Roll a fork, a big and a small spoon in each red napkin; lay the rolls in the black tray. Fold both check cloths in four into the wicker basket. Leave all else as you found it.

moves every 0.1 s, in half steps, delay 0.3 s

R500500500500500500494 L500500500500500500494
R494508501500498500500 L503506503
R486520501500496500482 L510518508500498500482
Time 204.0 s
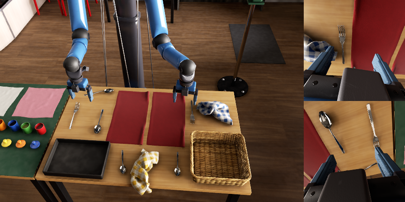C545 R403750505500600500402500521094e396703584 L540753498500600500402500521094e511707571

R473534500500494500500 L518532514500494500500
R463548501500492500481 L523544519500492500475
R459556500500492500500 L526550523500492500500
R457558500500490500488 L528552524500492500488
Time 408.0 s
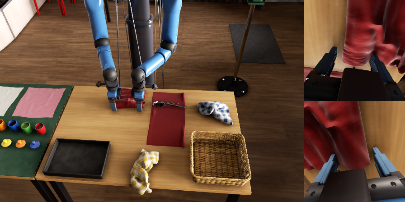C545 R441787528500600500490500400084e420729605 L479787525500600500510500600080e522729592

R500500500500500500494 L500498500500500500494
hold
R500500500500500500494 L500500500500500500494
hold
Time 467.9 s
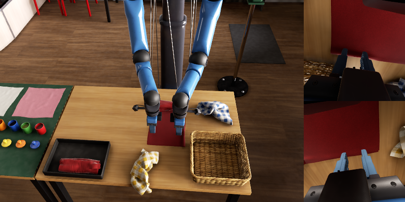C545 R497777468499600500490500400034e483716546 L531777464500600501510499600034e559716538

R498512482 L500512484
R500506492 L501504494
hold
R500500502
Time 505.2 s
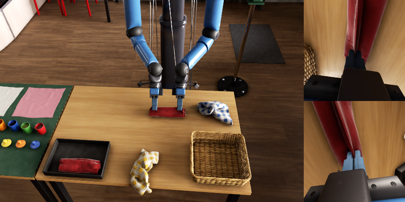C545 R500779509496588453493453412006e471712608 L535781509496589454509546588004e585712598

hold
hold
hold
hold
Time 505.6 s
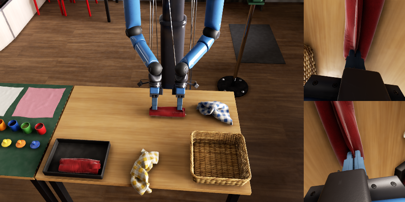C545 R500779510496588452493452413006e470712610 L535781510495588452509548587003e586712599

R500500502506500499505 L500500502506498499510
R501500506512500499512 L501500506514498499517
R502500508518500500500 L502500510520500499500
R501500512524500498515 L501500512526500498514
R501502514526500498500 L501502512530500497500
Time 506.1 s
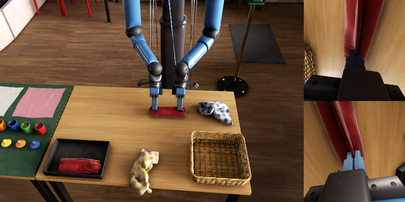C545 R500779511497590456492456411006e471712609 L535781511496590457509543590008e585712598

R501502512529500499500 L501504514531500499500
R500504516529500499500 L500504516531500499500
R500504518526500498500 L501504520530500497505
R502504524526500498500 L502500526528500497500
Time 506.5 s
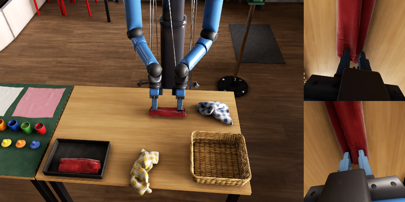C545 R500780513498596471492471405021e473712605 L536782513498597474509526596022e582712594

R503500530526500498514 L501492529524500498512
R501488522518500500500 L501480514514500499500
R499478513510500500531 L501470496504500499516
R500474498 L501470485
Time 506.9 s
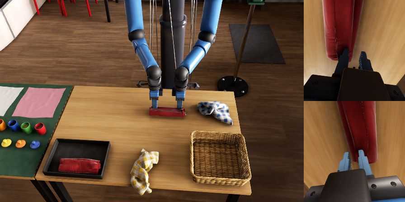C545 R501780519500600494492494401021e475712597 L536782519500600498510502600039e577712588

R499474488502500500540 L501476479500500500519
R499482478502500501531 L502484473
R499492471500500502530 L502490467500500500515
R499496471500500500500 L505494468
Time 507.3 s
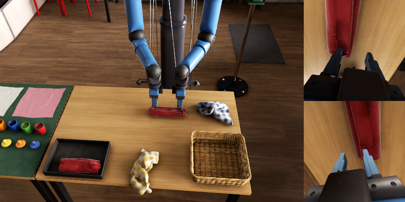C545 R500776519501600499492499400047e475712596 L536776517501600500510500600062e577712586

R498496476500500500507 L504494474500500500505
R498496484 L502494483
R500498490 L502496489
L501498496
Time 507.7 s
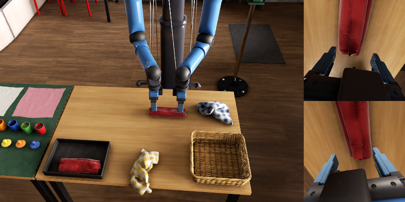C545 R500774513500600500492500400089e477712591 L537774510500600500510500600089e574712581

hold
hold
R500510500 L498510500
R500522498 L498524499
R500534498 L498536499
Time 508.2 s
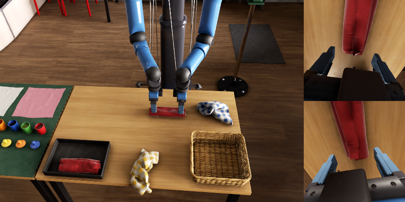C545 R500774511500600500492500400090e477711588 L537773508500600500510500600089e573711579

R500542498 L498544499
R501542498 L496542499
R501536496 L498534499
R500526498 L498524500
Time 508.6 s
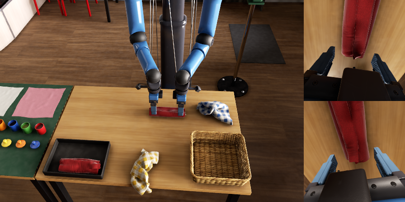C545 R500778511500600500492500400090e478711588 L537778508501600500510500600089e573711578

R498516500 L500516500
R500506500 L500508500
hold
hold
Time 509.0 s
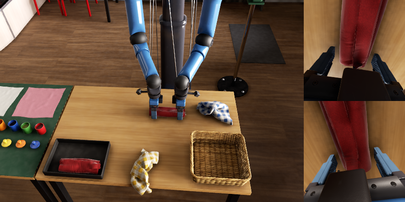C545 R500787510500600500492500400090e478711586 L536787508501600500510500600089e572711577

hold
R500500502500500500494 L500500500500500500494
hold
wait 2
R500500500500500500494 L500498500500500500494
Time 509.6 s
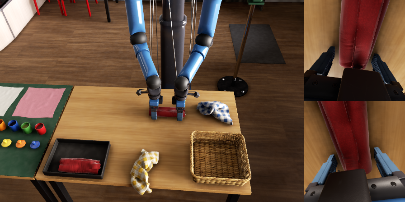C545 R500787511500600500492500400090e478711586 L536788508500600500510500600089e572711576

hold
R500498500500500500494 L500500500500500500494
hold
R500500500500500500494 L500500502500500500494
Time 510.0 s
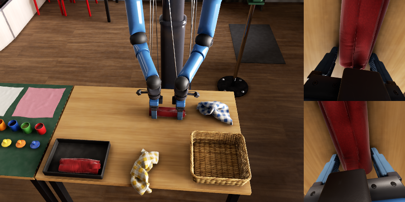C545 R500788511500600500492500400077e478711586 L536787508500600500510500600077e572711576

hold
R500500500500500500494 L500500500500500500494
hold
R500498500500500500494 L500498500500500500494
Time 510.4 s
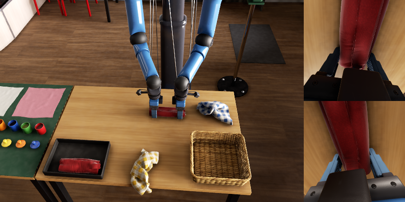C545 R500787511500600500492500400065e478711586 L536788508500600500510500600065e572711577

hold
R500500500500500500494 L500500500500500500494
hold
R500500500500500500494 L500500500500500500494
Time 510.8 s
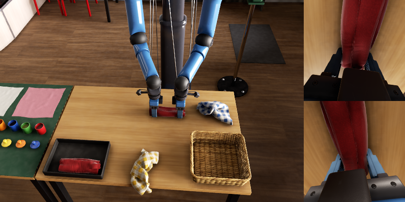C545 R500787510500600500492500400053e478711586 L536787508500600500510500600053e572711576

hold
R500500500500500500494 L500500502500500500494
hold
R500500500500500500494 L500500500500500500494
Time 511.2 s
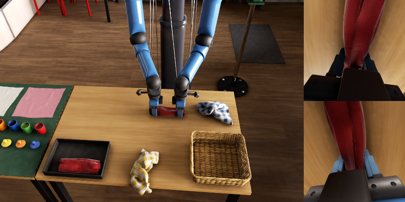C545 R500787511500600500492500400042e478711586 L536787508500600500510500600042e572711576

hold
R500500502500500500494 L500500500500500500494
hold
L500500500500500500494
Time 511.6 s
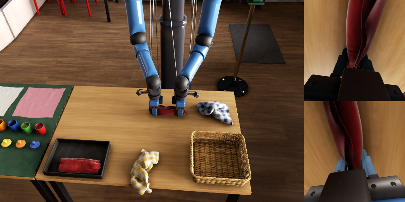C545 R500787510500600500492500400032e478711586 L536787508500600500510500600031e572711576

hold
R500500500500500500494
hold
L500500500498500500494
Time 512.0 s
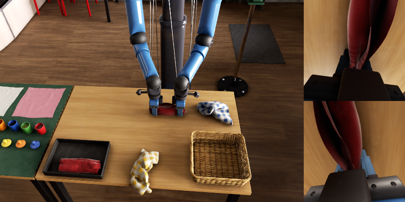C545 R500787511500600499492499400030e478711586 L536787508501600500510500600025e572711576

hold
L500502498
hold
hold
R500502500
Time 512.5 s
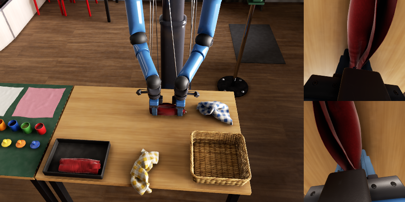C545 R500787511500600499491499400029e478711586 L536787508500600500510500600025e572711577

hold
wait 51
R499484496 L501486496
R498466492 L500468492
R498448490 L499448486500500500494
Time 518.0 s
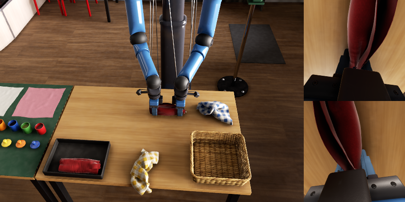C545 R500787511500600499491499400029e478711586 L536787508501600500510500599025e572711577

R499434486500496500504 L498434482
R497432472498496500500 L497432470498498500500
R494440456498496500500 L494438458496498501500
R492454442496494501500 L490450443494498499494
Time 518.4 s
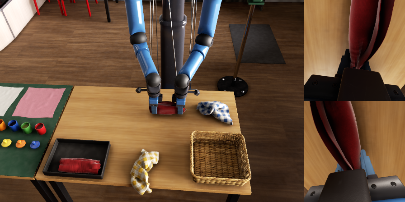C545 R499778508500600499490499400029e478711585 L536779506500600500510500600020e572711576

R490466432494494499500 L488462433492496500500
R489472429494494499500 L487468427492496500500
R489472429492494500500 L487468427490496500500
R489472431492492502500 L487468427490496500494
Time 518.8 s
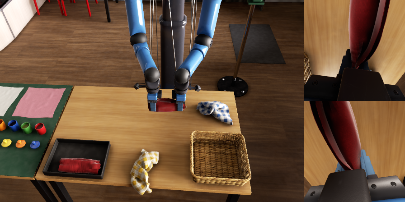C545 R498766498500600496492496400029e479708577 L534767496500600497508503600016e569708568

R489470431492492502500 L487470429490496500500
R489470429492494500500 L487468429490496500500
R489472429492494500504 L487468429490498500504
R491472428492494502500 L487470429489498498500
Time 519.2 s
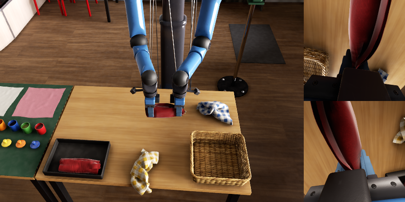C545 R495760481500599489495489401028e480704565 L531761481500600492505508599015e564704557

R491472428492494502500 L487470429490496500500
R491472428492492500500 L486470431490496500500
R491472428492492500500 L486470431490498500500
R491470428492492500500 L487468429490498500500
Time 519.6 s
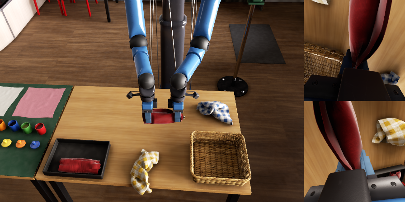C545 R492754465500599483497483401027e480697553 L528755465501599485503515599014e560697546

R491470430492492500500 L487468429490496500500
R491472430492494502500 L486470431490496500500
R491472430492494502500 L486470431490498500500
R491474438492492502500 L487472439490498500500
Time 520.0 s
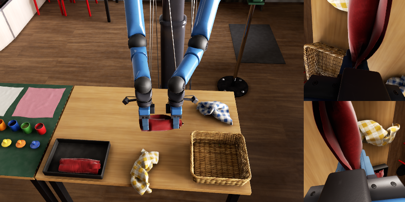C545 R489747449501597477499477403027e480687541 L525748450501598479500521598014e555687534

R494480450494494501500 L490476449492498500500
R497486464496494501500 L491482463494498501500
R499488478496494501500 L494486475
R500494492 L495492489496500501500
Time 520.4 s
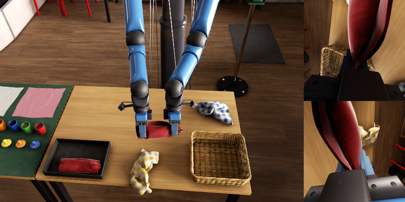C545 R486742434501596472502472404027e479674529 L522743436501596473498527596014e552674524

L497494497
R503502503500496502504
hold
hold
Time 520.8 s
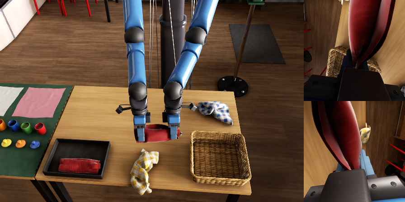C545 R486740430501595469502469405027e479670526 L521741432501596471497529596014e551669521

L498500500498500500504
hold
L498498500
hold
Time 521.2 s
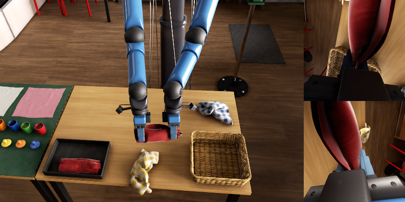C545 R486740430501595469503469405027e479670526 L521741432501596471497529596014e551670521

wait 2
B500499500
B500495499
B501486496
B502475494
R493504504502496500500 B503464491
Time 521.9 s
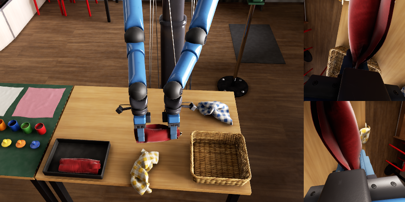C545 R485740430501595469503469405027e478670526 L521741432501596471497529596014e550670522

R489504505 B503454489
B503447487
B503443486
B503440485
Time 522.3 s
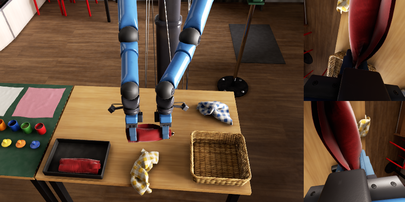C545 R470739431500595469501469405027e461670528 L505741432500596471499529596013e533670522

B503440485
B503442485
B503446486
B503451487
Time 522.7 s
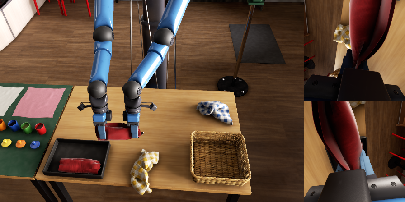C545 R438740435500595469497469405027e438670532 L474741434499596471503529596013e509670522

B503458489
B502467492
B501478494
B501489497
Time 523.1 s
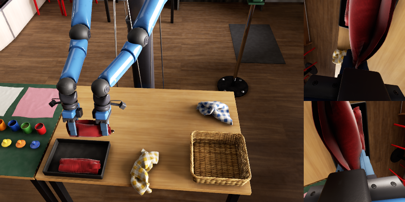C545 R402740441499595469492469405027e404670538 L438741439498596471507529595013e475670525

hold
hold
hold
hold
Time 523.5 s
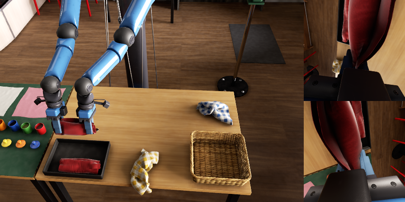C545 R391740443498595469491469405027e397670540 L426741441498596471509529595013e468670526

hold
R495500503500500500500 L495498503500500500500 B500500500
hold
L504500499
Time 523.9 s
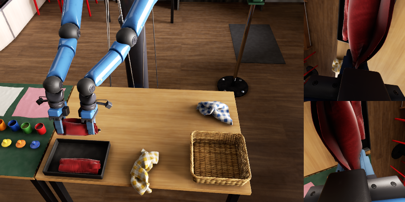C545 R393740442498595469491469405027e398670539 L428741440497596471508529595013e468670526

R504508501500498502504e500506500 L506508499e500508500
R502522501e500520498 L502520500e500524502
R499536502e500532498 L500534500e500538502
R499546502e500536498 L498544500e498540500
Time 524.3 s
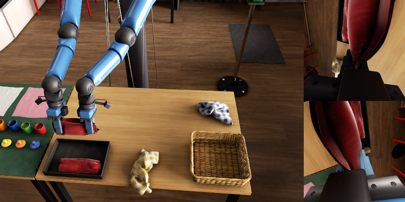C545 R392739442498595469490469406026e398671540 L428741440497596471508529595013e468670525

R499550502e501534496 L498546499e498536499
R500546502e499534496 L500542498e498536499
R501540504e500536498 L502538500e498540500
R501534504e500538500 L502532500e500542502
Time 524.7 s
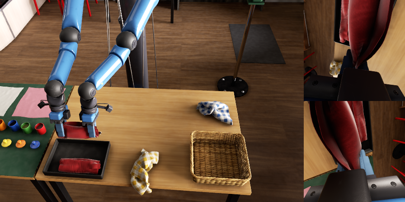C545 R393748442498595469489469406026e398678539 L428750441497596472508529595013e468678525

R501538504e500536498 L500534500e500540502
R499540504e500536498 L500536500e498540500
R499538502e500536498 L500536500e498540500
R500536502e500536498 L500534498e500540502
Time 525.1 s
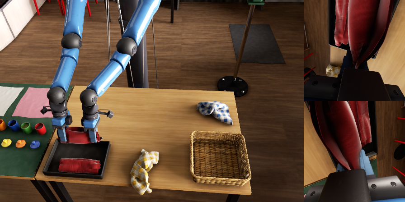C545 R393757442498595469489469406026e398687539 L428759440497596471508529595013e468686525

R500538502e500538498 L500534500e500540502
R500532502e500540500 L500528500e500544502
R501520504e500538502 L500518500e501542504
hold
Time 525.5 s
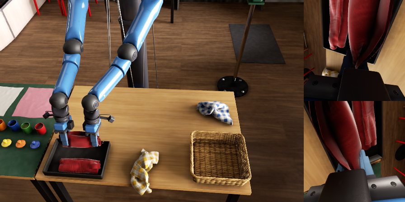C545 R393766442498595469489469406026e398695539 L428767440497596472508529595013e468695525

hold
hold
hold
hold
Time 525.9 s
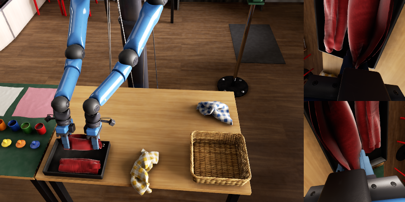C545 R393770442498595469489469406026e398701540 L428771440497596472508529595013e469700526

hold
hold
hold
hold
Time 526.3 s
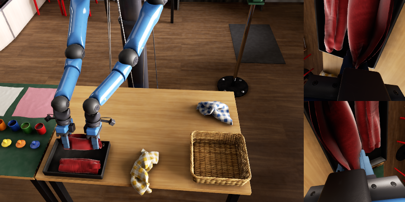C545 R393769442498595469489469406026e398700540 L428771440497596472508529595013e468700526

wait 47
R497500503502496501500 L496496499
R491498504 L492494500
R485498506503496503500 L485492499498500499500
R483500506 L484492500498502499500
R483500506503494503500 L483490498
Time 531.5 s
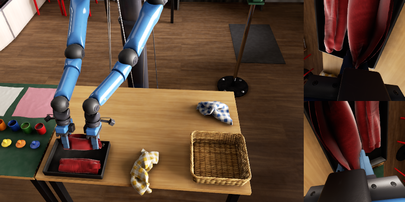C545 R392769442498595469489469405026e397700539 L427771440497596472508529595013e468699525

R485500506 L485492497
R489500505 L489494498
R493500504503496503500 L493494498496500499500
hold
